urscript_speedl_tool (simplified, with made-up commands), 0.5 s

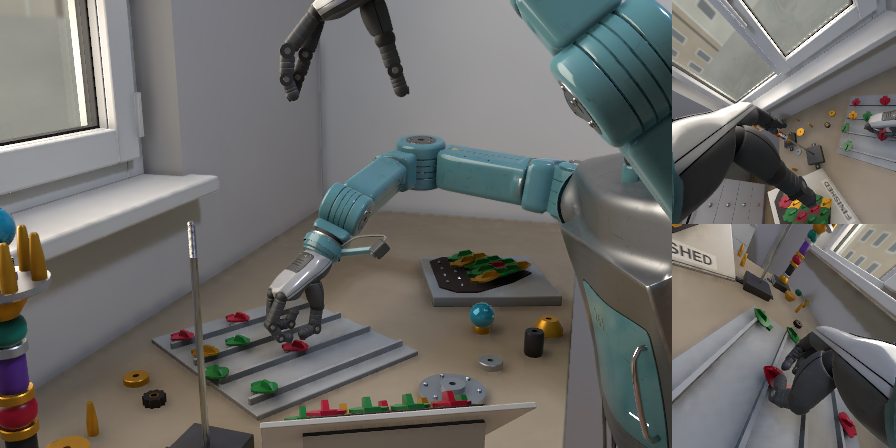R -68 439 957, -3 99 -12, -80 -10 -59, 3, tips 18 33 107, 18 59 108, 6 44 74. L 11 49 761, 0 100 0, 100 0 6, 96, tips 15 12 123, 21 -106 124, 4 -106 125. Base. Camera 464, 0 26 97, 100 1 0

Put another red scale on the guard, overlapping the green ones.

right: speedl(in_tool([0.009, -0.002, 0.009, 0.01, 0.02, 0.00]), a=5)
right: rq_move(254)
right: set_thumb([0.000, 0.010, -0.002])
right: set_index([0.000, -0.013, -0.002])
right: set_middle([0.000, 0.000, 0.000])
left: speedl(in_tool([0.000, 0.000, 0.000, 0.00, 0.00, 0.00]), a=5)
left: rq_move(0)
left: set_thumb([0.000, 0.000, 0.000])
left: set_index([0.000, 0.000, 0.000])
left: set_middle([0.000, 0.000, 0.000])
set_base([0.000, 0.000, 0.000])
